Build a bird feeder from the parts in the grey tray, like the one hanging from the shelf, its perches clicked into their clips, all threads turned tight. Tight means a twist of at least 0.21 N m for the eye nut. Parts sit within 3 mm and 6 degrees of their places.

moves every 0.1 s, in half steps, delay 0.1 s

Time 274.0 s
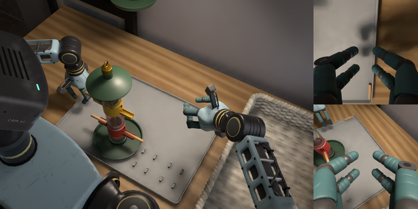C554 R529687381460562568586500550023t518480631i519520631m481519631r481480631e556650267 L439729427500600500415500553022t519519631i519480631m481481631r481519631e364670412

L582490618502498499500
L567500598504490499500
L544504564504488499500
L523502533
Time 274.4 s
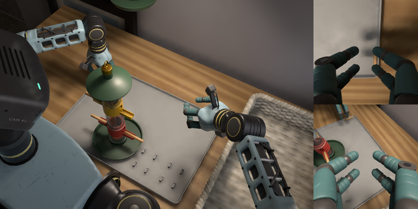C554 R530687381460562568586500550023t518480631i519520631m481519631r481480631e556650267 L454726448499600498416500554022t519519631i519481631m481481631r481519631e384672417

L507500512
hold
hold
hold
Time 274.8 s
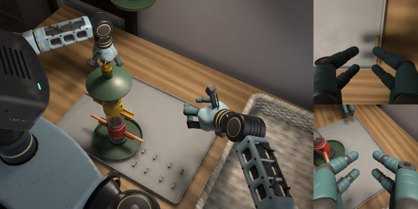C554 R529687381460561568586500550023t518480631i519520631m481519631r481480631e556650266 L457727452500600500414500551022t519519631i519481631m481481631r481519631e389671418

hold
hold
L492520506
L486540511
L486548511
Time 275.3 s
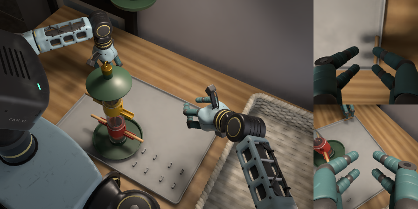C554 R529687381460561568586500550023t518480631i519520631m481519631r481480631e556650266 L457729453500600500414500551022t519519631i519481631m481481631r481519631e389672418

L490542507
hold
L497512500
hold
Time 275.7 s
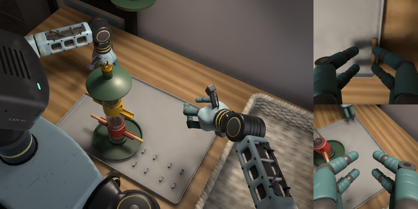C554 R529687381460561568586500550023t518480631i519520631m481519631r481480631e556650266 L455735454500600500414500551021t519518631i519481631m481481631r481518630e389674417

Lt500501501r500501501
L497502500
Lt500502501
L502502496r500502501
L511502492t500503501
L518502487r500503501
L522500486
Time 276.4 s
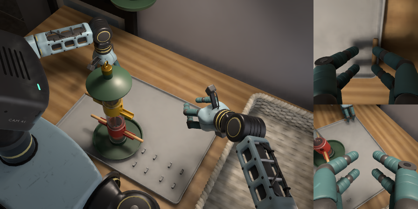C554 R529687381460561568586500550023t518480631i519520631m481519631r481480631e556650267 L456735454499600500414499551022t519519631i519481631m481481631r481519631e389674417

L522496486
L516484488
L511476492r500499500
L504480495t500499499
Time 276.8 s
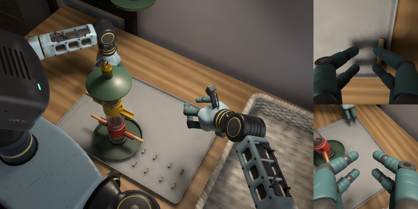C554 R530687381460561568586500550023t518480631i519520631m481519631r481480631e556650267 L460734452499600500414500551023t519520632i519481631m481481631r481520632e392674417

hold
hold
L499498498
hold
L494500499
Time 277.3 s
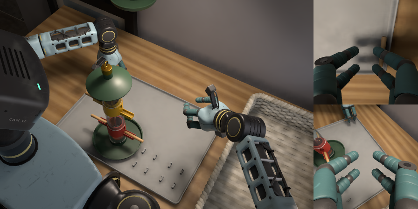C554 R530687381460561568586500550023t518480631i519520631m481519631r481480631e556650266 L461732451500600500414500551022t519519631i519481631m481481631r481520632e392674417

L480504507
L467508515
L469516516
L478522511
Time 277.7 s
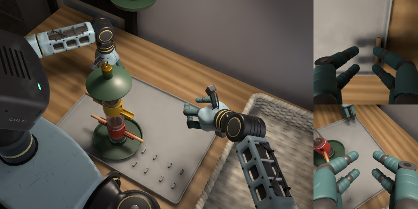C554 R530687381460561568586500550023t518480631i519520631m481519631r481480631e556650266 L457733453500600500414500551022t519519631i519481631m481481631r481520632e390674417

L489518506
hold
Lr500501500
Lt500500501
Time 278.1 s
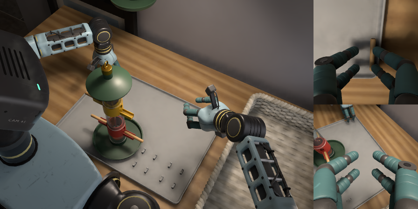C554 R530687381460561568586500550023t518480631i519520631m481519631r481480631e556650266 L456735454500600500414500551022t519519630i519481631m481481631r481518631e389675417

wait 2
L505502494t500501501
L513502490t500502501r500502500
L519500485
L521498484r500501500
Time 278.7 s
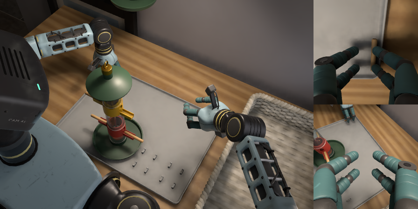C554 R529687381460561568586500550023t518480631i519520631m481519631r481480631e556650267 L457735454499600500414500551022t519519631i519481631m481481631r481519631e390675417

L522498483
L521498484r500499500e514496502
L518490487t500499499
L513478490
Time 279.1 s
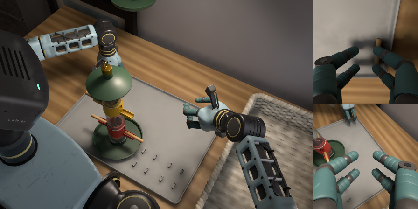C554 R529687381460561568586500550023t518480631i519520631m481519631r481480631e556650267 L460735451499600500414499551023t519520632i519481631m481481631r481520631e392675417

L508478494
L504486495
L500494497
hold
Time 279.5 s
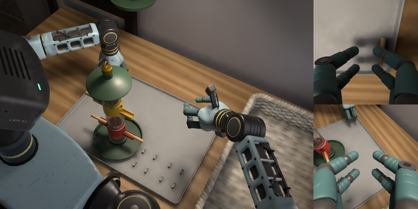C554 R529687381460561568586500550023t518480631i519520631m481519631r481480631e556650266 L462732450500600500414500551022t519519631i519481631m481481631r481519631e393674417

hold
L480506510
L463514521
L461526522
L472532513
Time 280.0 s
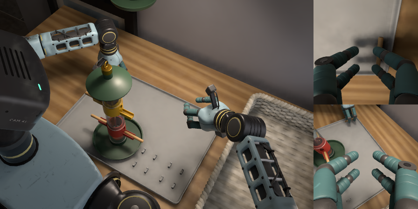C554 R530687381460561568586500550023t518480631i519520631m481519631r481480631e556650266 L460733452500600500414500551022t519519631i519481631m481481631r481519631e392674417

L486526505
L496512501502500499500
hold
hold
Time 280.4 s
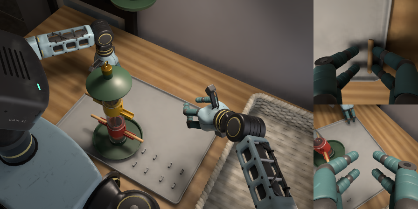C554 R529687381460561568586500550023t518480631i519520631m481519631r481480631e556650266 L457737453500600500414500551022t519519631i519481631m481481631r481519631e390675417

Lt500500501
hold
Lt500501500i500504500m500505500r500501500
hold
Li500504500m500505500
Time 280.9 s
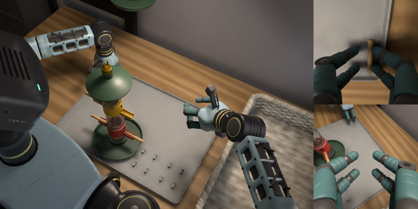C554 R529687381460561568586500550023t518480631i519520631m481519631r481480631e556650267 L457737453500600501414500551021t519519631i519481631m481482631r481519631e390675417

Li500504500m500505500
Li500504500m500505500
Li500504500m500505500
Li500504500m500505500
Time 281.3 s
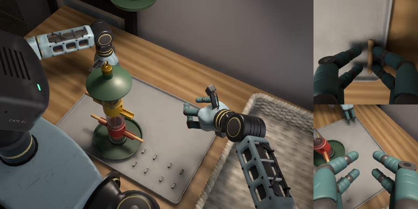C554 R529687381460561568586500550023t518480631i519520631m481519631r481480631e556650267 L457737453500600501414500551016t519519630i519486631m481488631r481519631e390675417

Li500504500m500505500
Li500504500m500505500
Li500504500m500504500
Li500504500
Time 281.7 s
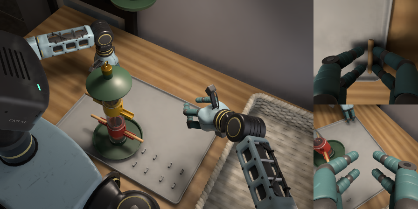C554 R529687381460561568586500550023t518480631i519520631m481519631r481480631e556650267 L457737453500600501414500551012t519519630i519491631m481493631r481519631e390675417

Li500501500
Lt500497500i500504498m500505498r500495499
Lt500496499i500506497m500507496r500492498
hold
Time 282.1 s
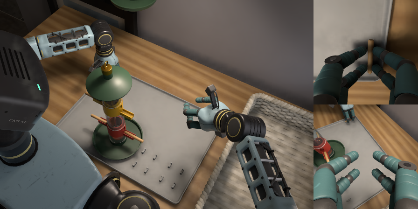C554 R529687381460561568586500550023t518480631i519520631m481519631r481480631e556650267 L457737453500600501414500551009t519519630i519494631m481496631r481519630e390675417

Lt500496499i500505498m500506497r500493498
Li500503499
hold
hold
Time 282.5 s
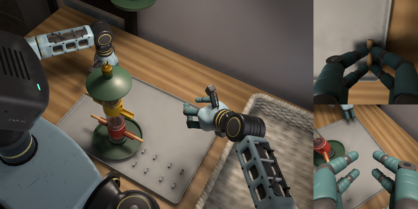C554 R529687381460561568586500550023t518480631i519520631m481519631r481480631e556650267 L457737454500600501414500551003t519517630i519498629m481498629r481517630e390675417

L502502493500472500500m500505498
L509504488499442498500
L513504485499418498500
L514504482497408500500
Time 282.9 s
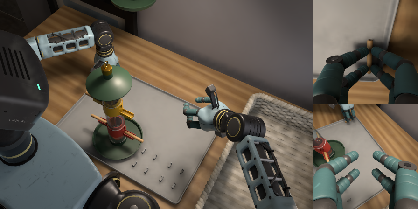C554 R529687381460561568586500550023t518480631i519520631m481519631r481480631e556650267 L457737453500600501408500539003t519517630i519498629m481498630r481516630e390675416

L514504482498406501500
L514504482498404501500
L515504481500404500500e514510495
L515504481499404498500
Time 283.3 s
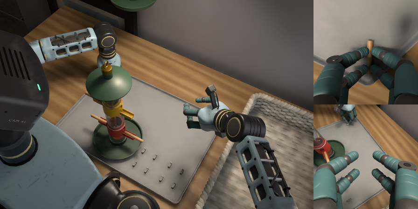C554 R529687381460561568586500550023t518480631i519520631m481519631r481480631e556650267 L460737451500600500401500486002t519517630i519498629m481498630r481516630e392678415

L514504482499412498500
L511504484499424498500
L509504488500448500500
hold
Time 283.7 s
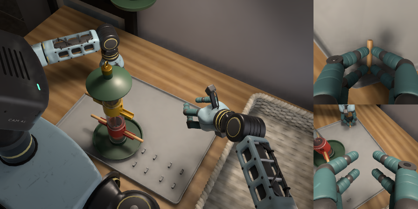C554 R529687381460561568586500550023t518480631i519520631m481519631r481480631e556650267 L463737448500600500421500439002t519516630i519498629m481498630r481516630e393679414

Lr500495499
hold
Lr500496499
hold
R489500508501498502500 L496488495496496495500t500498500i500501500m500503499r500498500
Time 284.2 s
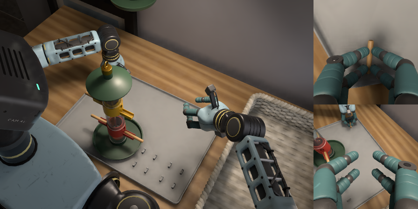C554 R529687381460561568586500550023t518480631i519520631m481519631r481480631e556650267 L463737448500600500429500430002t518517630i519498629m481498630r481515630e394680414

R471500527505492504500 L490460493489490488500t501500500i500499500m500500499r500500499
R447502553509488506500 L469428489480482477500t500503500i500498500m500497500r500502500
R419506579511484504500 L440404480471476465500t500506500i500486501m500486501r500506500
R399516592511482504500 L414396470464468457500t500503501i500484502m500483502r500503501
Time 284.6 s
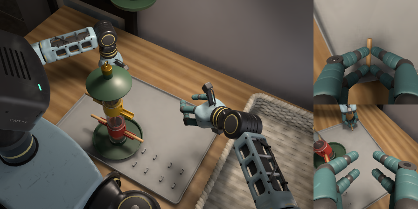C554 R526687385457559568584500554023t518480631i519520631m481519631r481480631e557651271 L462732446506600495432500426002t519517630i519498629m481498629r481515630e390679415

R387530596510482507500 L401394462462462451500i500486502r500502501e341474470
R386546592510486507500e499532627 L402396457464454447500r500501501
R389562585510488507500e489532621 L409396453469446443500i500496501
R391572581510492507500e478540617 L427388460473444445500
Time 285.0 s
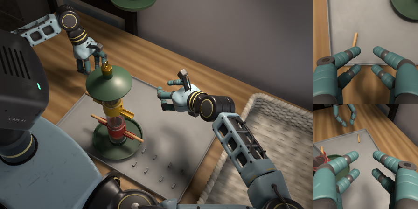C554 R508692401447553566578500562023t518480631i519520631m481519631r481480631e559656291 L448714441536591481450502413021t519520631i519483631m481482631r481519631e364675410

R394578578510494507500e466552614 L448378472479446446500m500499500
R397580583512496509500e454560611 L473384485485454451500i500499500
R402576590512498509500 L491408494489460456500
R409572595512500509500 L500442503493470468500
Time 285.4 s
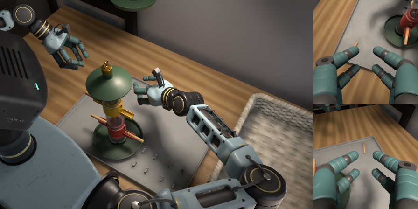C554 R489704415441547566575500566023t518480631i519520631m481519631r481480631e554664311 L438694436568572487481501402022t519520631i519481631m481481631r481519631e339652397

R417566596513500510500 L498470507495480481500
R430560586512500509500
R448554564510500507500
R469542539
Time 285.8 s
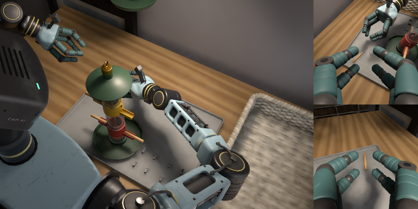C554 R474716432438539568574501567023t518480631i519520631m481519631r481480631e540678326 L438687437579562495494500400023t519520631i519481631m481481631r481519631e336636392

R487526515
R498510504
hold
hold
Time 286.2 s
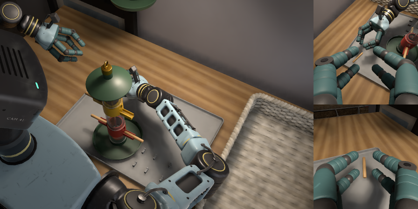C554 R470721437437536569574500568023t518480631i519520631m481519631r481480631e532685329 L438687437579561495495500400023t519520631i519481631m481481631r481519631e336636392

hold
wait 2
R502498496 L501498494
hold
R502498496 L501498494
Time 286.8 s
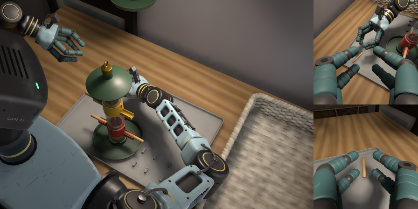C554 R470721437437536569574500567023t518480631i519520631m481519631r481480631e532685329 L438687437579561495494500400023t519520631i519481631m481481631r481519631e336636392

hold
hold
R488526507501494502500
R475554517501490502500
R472570516501490502500
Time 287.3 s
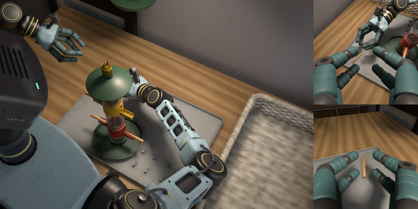C554 R469724438436536568573500569023t518480631i519520631m481519631r481480631e531686329 L438687436579561495494500400023t519520631i519481631m481481631r481519631e336636392

R477564510500492500500
R488542504
hold
hold
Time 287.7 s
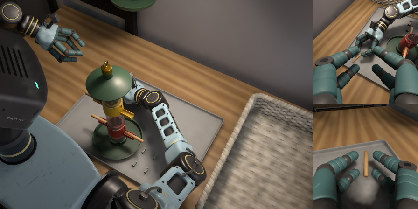C554 R465733440433536565569500572023t518480631i519520631m481519631r481480631e520693332 L438687436579561495495500400023t519520631i519481631m481481631r481519631e336635392

Rm500501500
hold
hold
Rt500505500i500495500m500495500r500505500
Rm500496500
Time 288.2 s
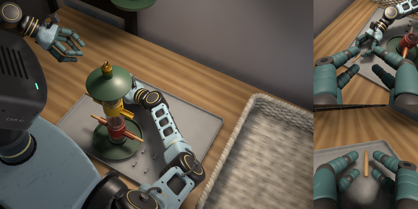C554 R465733440433536565569500572023t518480631i519519631m481519631r481480631e519694332 L438687436579561495494500400023t519520631i519481631m481481631r481519631e336636392

Rt500505500i500495500m500495500r500505500
Rt500505500i500495500m500494500r500505500
R499502496t500505500i500495500r500505500
Rt500505500i500495500m500494500r500505500
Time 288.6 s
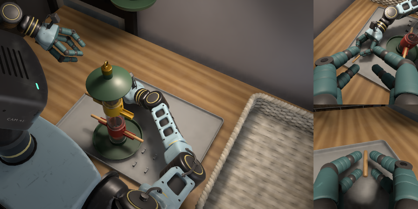C554 R466733441433536565570499572010t518487631i519513631m481517632r481486631e519694332 L438687436579561495494500400023t519520631i519481631m481481631r481519631e336636392

Rt500505500i500495500m500493499r500505500
Rt500505500i500495500m500492499r500505500
Rt500505500i500495500m500491499r500505500
Ri500496500r500505500
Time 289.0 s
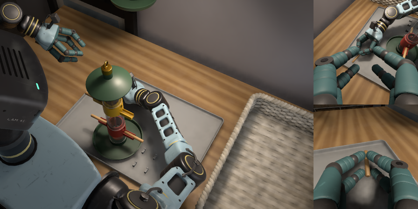C554 R466733441433536565570499572000t518493631i519508631m481517633r481492631e519693332 L438687436579561495494500400023t519520631i519481631m481481631r481519631e336636392

Ri500496500m500490498r500501500
Rt500503498i500495497m500490496r500505497
Rt500504498i500494497r500505497
Rt500505498i500493497m500489496r500507497
Rm500489496r500506498
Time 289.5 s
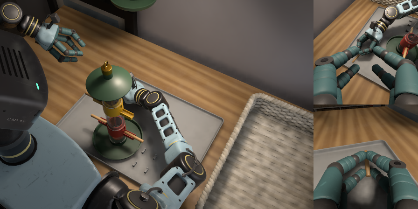C554 R466733441433536565570499572000t518494631i519507631m481516633r481494631e519693332 L438687436579561495494500400023t519520631i519481631m481481631r481519631e336636392

hold
hold
hold
R501470492497500502500t500504498i500494497
R505438484496498505500
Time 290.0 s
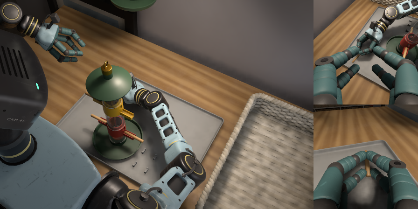C554 R466733441433536565570499572000t518495631i519507632m481516633r481494631e519694332 L438687436579561495494500400023t519520631i519481631m481481631r481519631e336636392

R521406461494498509500
R536396435492498513500t500503498
R552396410491498514500e606452432
R560402394489498516500i500495498
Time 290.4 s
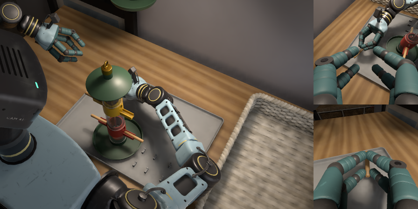C554 R468721435432535564569504572000t518495631i519507631m481514632r481493632e530689328 L438687436579561495494500400023t519520631i519481631m481481631r481519631e336636392

R569408390488500514500
R575410390487504512500t500503499
R582410393484506509500
R584414393482506506500e560428391
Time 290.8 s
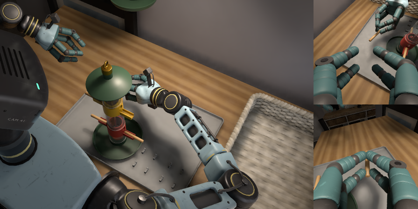C554 R480705418430534563570514570000t518494631i519507631m481514632r481493632e548679312 L438687436579561495494500400023t519520631i519481631m481481631r481519631e336636392

R583418391481506505500
R581424388479502506500i500496498
R570432377480496507500t500503499
R555444368483488511500
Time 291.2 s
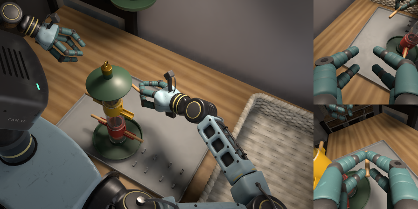C554 R495691399432539562572524565000t518494631i519507631m481514632r481493632e557667292 L438687436579561495494500400023t519520631i519481631m481481631r481519631e336636392

R536458362487482515500t500502499
R518472368488476517500
R505482388491476517500
R500490417489478516500i500496498
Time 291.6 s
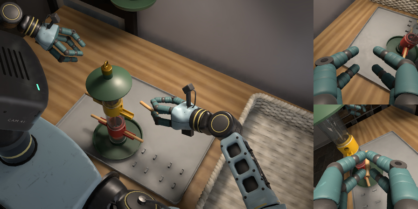C554 R502684377425539553565535567000t518494631i519507631m481514632r481493632e556659272 L438686436579561495494500400023t519520631i519481631m481481631r481519631e336636392

R498494451
hold
R498498491
hold
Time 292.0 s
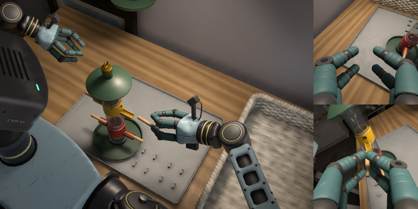C554 R502682366418536544557542571000t518494631i519507631m481514632r481493632e555656266 L438687436579561495494500400023t519520631i519481631m481481631r481519631e336636392

hold
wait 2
R499502498
hold
hold
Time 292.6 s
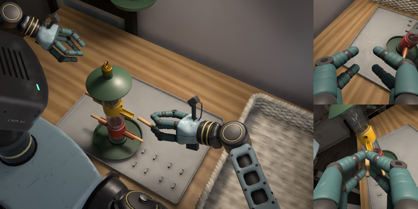C554 R502682366417536543556542571000t518494631i519507631m481514632r481493632e555656266 L438687436579561495494500400023t519520631i519481631m481481631r481519631e336636392

R499500498
Ri500497498
Rt500502499
hold
R496500501500498500500
R476502521500492500500
R454506542500484500500
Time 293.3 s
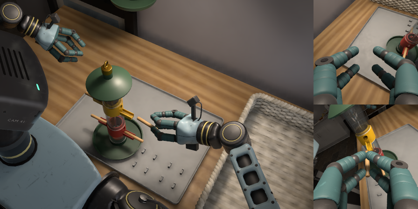C554 R502683366417536543556542571000t518494631i519507630m481514632r481493632e555656266 L438687436579561495494500400023t519520631i519481631m481481631r481519631e336636392

R442514552500482500500e514546588
R445522547500486500500e508538580
R462520529
R480514513
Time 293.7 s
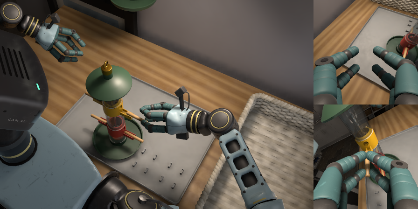C554 R494685374414536535549543576000t518494631i519507630m481514632r481493632e557663279 L438687436579561495495500400023t519520631i519481631m481481631r481519631e336636392

R491508502
R497508500
R497506500500500500500
Rt500501499
